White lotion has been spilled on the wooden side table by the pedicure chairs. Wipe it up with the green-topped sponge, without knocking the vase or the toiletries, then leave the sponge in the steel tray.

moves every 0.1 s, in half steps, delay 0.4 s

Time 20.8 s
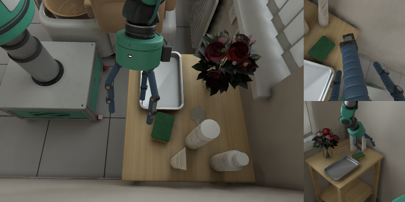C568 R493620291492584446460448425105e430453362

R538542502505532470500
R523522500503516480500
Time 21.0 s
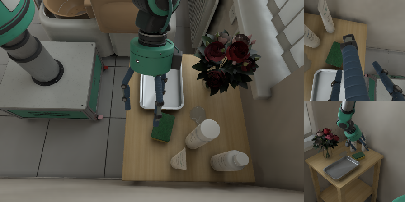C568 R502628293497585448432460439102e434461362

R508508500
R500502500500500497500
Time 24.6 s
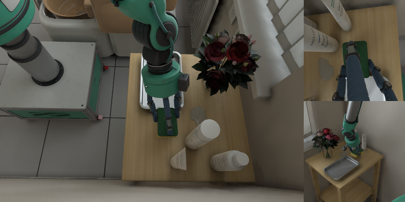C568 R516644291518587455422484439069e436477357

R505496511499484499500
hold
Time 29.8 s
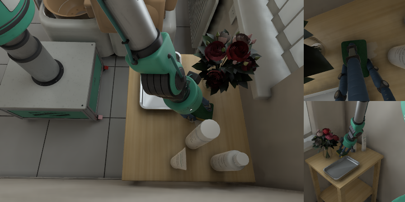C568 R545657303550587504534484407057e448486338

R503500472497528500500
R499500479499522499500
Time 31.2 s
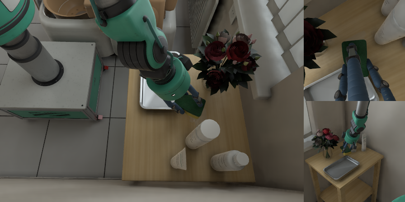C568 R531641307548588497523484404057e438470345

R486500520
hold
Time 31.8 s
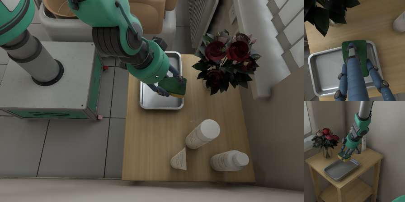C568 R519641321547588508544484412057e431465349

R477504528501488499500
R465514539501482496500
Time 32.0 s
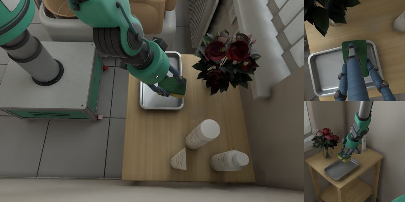C568 R519641321546588508544485411057e431465348

R462526545501480496500
R470542532500484497500
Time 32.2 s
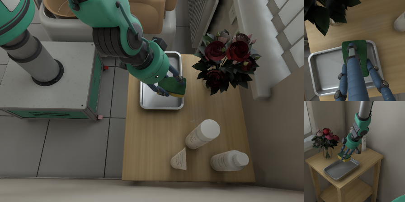C568 R519641322546588508545485412057e431465348

R487550515501492499500
R494550506
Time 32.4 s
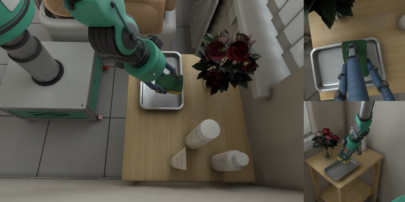C568 R516642325547588511549485414057e430465349

R499536501
R499520501
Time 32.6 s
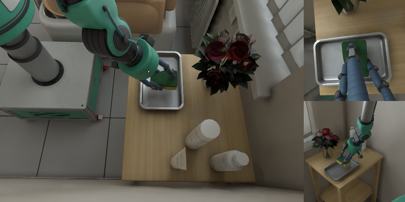C568 R512645330547587515555484418057e428466350

hold
Re490504510
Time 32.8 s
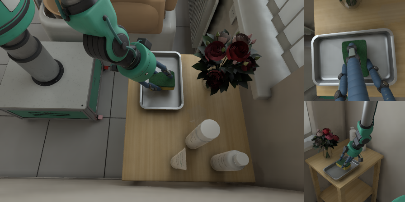C568 R511651331547587516557485419057e429471349

hold
hold
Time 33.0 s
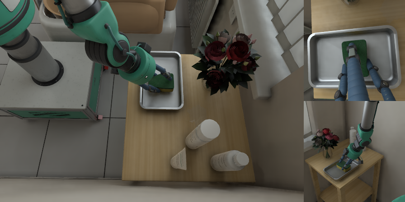C568 R511654331547587517557485419057e430474348

R501500499500500500537
hold
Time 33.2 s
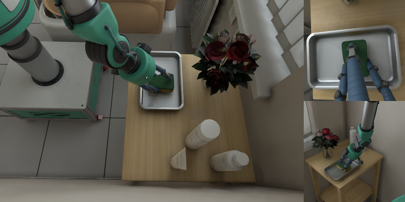C568 R511655331547587517557485419057e430475348

R500500500
hold
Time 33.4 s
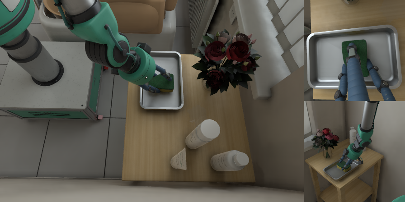C568 R511655331547587517557485419057e430475348

hold
hold
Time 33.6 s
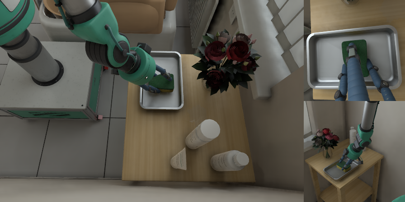C568 R511655331547587517557485419057e430475348

R499496499
R494482497
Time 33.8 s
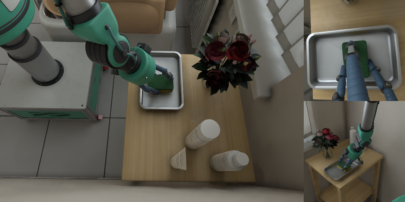C568 R511655331547587517557485419079e430475348

R489462497
R480440494499502501500
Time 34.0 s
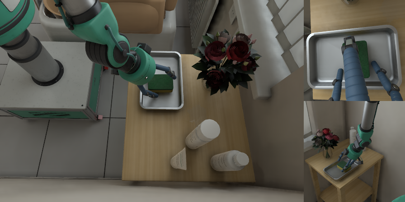C568 R511655331547587517557485419094e430475348

R475422491499504501507
R468410490500508503500e452422519
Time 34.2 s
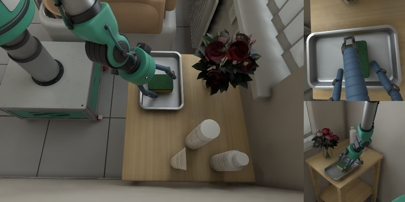C568 R511654331547587517557485419094e430475348

R465406487500514503512
R462410487499516504500
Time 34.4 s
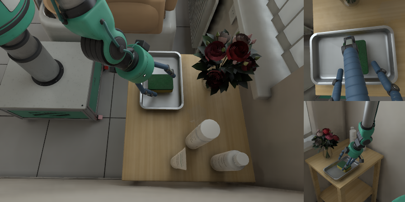C568 R509650331547587516557484419094e428472349

R465418487500518506514
R473438490501514504500
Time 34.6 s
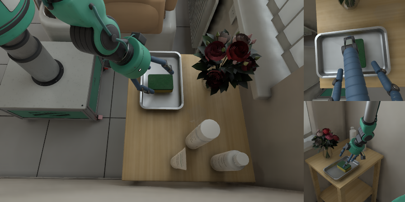C568 R506641329547587515555484418094e424465350

R482458493500508503500
R492482497500504503500
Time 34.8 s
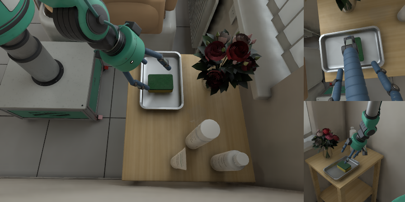C568 R503631328548587512550484415096e418456353

R497492500
hold
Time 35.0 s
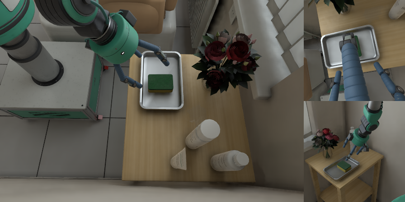C568 R499622327547588509545485412108e413448355

hold
hold
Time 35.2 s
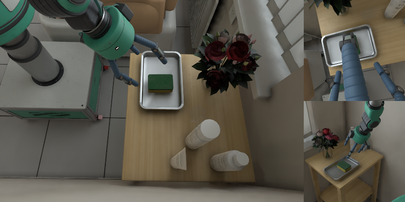C568 R497619326547588507543485411108e411443356

hold
hold
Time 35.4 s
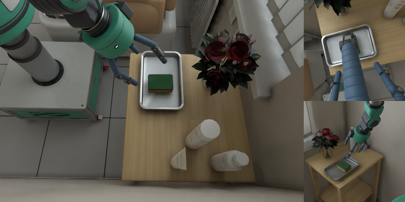C568 R497619326546588507543485411108e411442357

hold
hold
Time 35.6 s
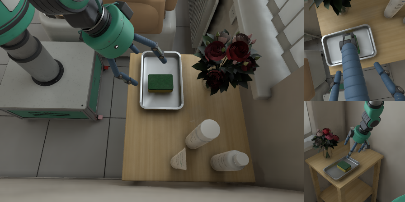C568 R497619326546588507543485411108e411442357

hold
hold
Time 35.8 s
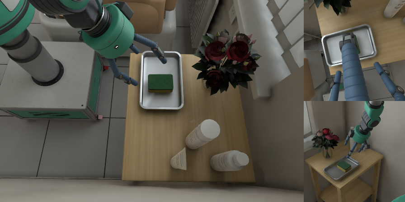C568 R497619326546588507543485411108e411442357

hold
hold
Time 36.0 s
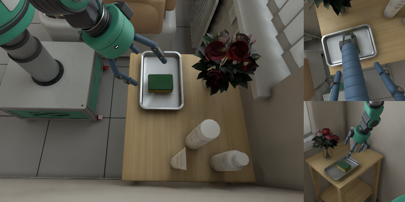C568 R497619326546589507543485411108e411442357

hold
hold
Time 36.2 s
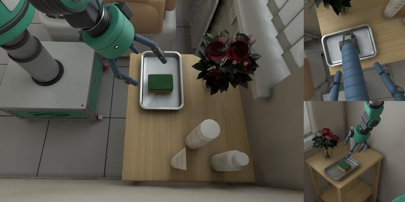C568 R497619326546589507543485411108e411442357

hold
hold
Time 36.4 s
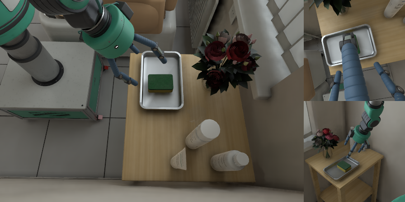C568 R497619326546588507543485411108e411442357

hold
hold
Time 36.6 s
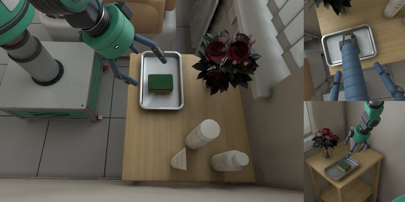C568 R497619326546588507543485411108e411442357

done
